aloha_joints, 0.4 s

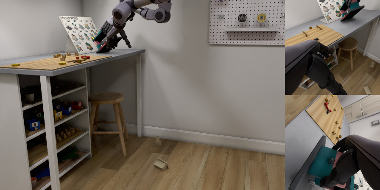R joints 7 1 106 33 -84 -88, 510 -193 938, 45 -9 -89, 11 99 -4, 65, tips 17 0 125, 24 86 125, 5 74 125, -13 76 121, -38 95 107. L joints -55 14 135 38 -46 -8, 159 199 890, -11 -40 -91, -98 21 3, 96, tips 15 12 123, 26 -105 124, 5 -106 125, -16 -106 122, -40 -102 103. Torso joints 654. Base. Camera -693 1508 998, 47 -85 -24, -88 -48 -1
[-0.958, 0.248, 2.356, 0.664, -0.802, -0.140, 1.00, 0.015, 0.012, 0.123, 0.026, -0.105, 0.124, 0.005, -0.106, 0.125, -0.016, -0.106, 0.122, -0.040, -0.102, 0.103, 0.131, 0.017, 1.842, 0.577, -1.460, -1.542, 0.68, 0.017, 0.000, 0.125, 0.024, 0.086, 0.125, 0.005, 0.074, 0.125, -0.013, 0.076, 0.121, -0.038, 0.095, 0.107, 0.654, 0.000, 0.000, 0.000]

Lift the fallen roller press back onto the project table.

[-0.955, 0.245, 2.354, 0.664, -0.804, -0.142, 1.00, 0.015, 0.012, 0.123, 0.026, -0.105, 0.124, 0.005, -0.106, 0.125, -0.016, -0.106, 0.122, -0.040, -0.102, 0.103, 0.053, 0.022, 1.911, 0.589, -1.386, -1.587, 0.53, 0.016, 0.043, 0.121, 0.022, 0.063, 0.122, 0.005, 0.064, 0.122, -0.013, 0.071, 0.120, -0.038, 0.094, 0.107, 0.655, 0.000, 0.000, 0.000]
